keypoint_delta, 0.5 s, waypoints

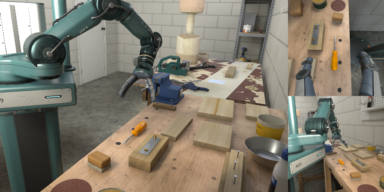R -16 272 778, -21 82 -54, -93 0 36, 106, tips 0 -63 122, 10 61 123, -10 61 123. Camera 417, 1 33 94, 100 -3 0

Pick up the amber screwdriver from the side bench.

R521571507450494503523494491t500518500i500476500m500476500
